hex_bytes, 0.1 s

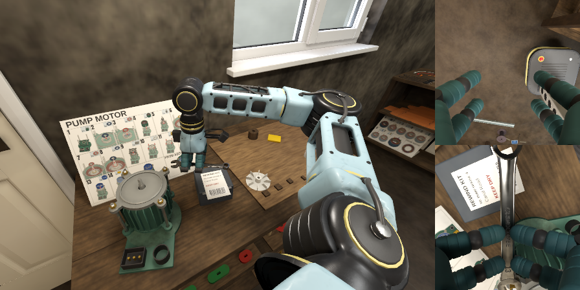R -62 391 404, 0 100 0, -8 0 -100, 3, tips 19 -10 109, 19 10 109, -19 11 109, -19 -10 109. L -451 333 -227, 0 100 0, 65 0 76, 56, tips 19 36 131, 19 -36 131, -19 -37 131, -19 36 131. Base. Head -49 37. Camera 574, 0 61 79, 100 0 0

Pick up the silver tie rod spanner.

7FC7FD826800800800FFF8008008008008008008008008008008008008008008008008008007F4800800800800800800800800800800800800800800800800800
